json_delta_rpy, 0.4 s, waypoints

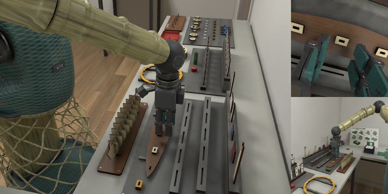R 676 -37 53, -1 0 -100, -31 95 0, 42. Base. Camera 960 -615 591, -43 71 -56, 86 52 -1

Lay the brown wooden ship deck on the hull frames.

{"arm": {"position": {"x": -1.9, "y": -1.4, "z": -21.9}, "rotation": {"roll": 1.1, "pitch": -3.0, "yaw": -0.1}}}
